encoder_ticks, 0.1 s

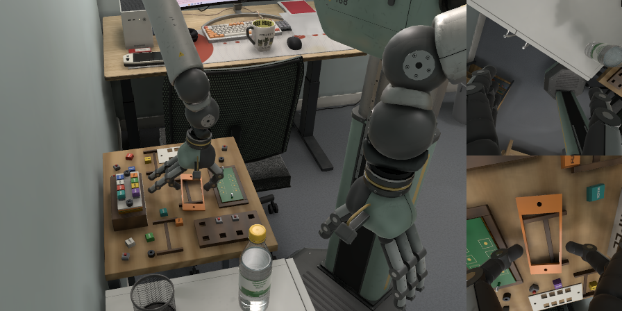R joints 85 32 -132 108 -53 -24 -164, 419 -224 845, 9 -12 -99, 83 -54 14, 57, tips 0 -38 136, 23 103 129, 0 37 137, -23 103 129. L joints -51 133 38 114 -61 15 -120, 484 309 1095, 0 0 -100, 0 -100 0, 126, tips 0 76 145, 23 -74 147, 0 -74 147, -23 -74 147. Torso joints 871. Camera 935 525 1629, -53 -60 -60, -76 65 1
3018,2415,545,3280,1445,1777,184,57,0,-38,136,23,103,129,0,37,137,-23,103,129,1473,3564,2484,3348,1356,2223,677,126,0,76,145,23,-74,147,0,-74,147,-23,-74,147,871

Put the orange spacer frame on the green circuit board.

3000,2406,541,3260,1458,1769,175,57,0,-39,136,23,103,129,0,37,137,-23,103,129,1473,3564,2484,3349,1356,2223,678,126,0,76,145,23,-74,147,0,-74,147,-23,-74,147,872
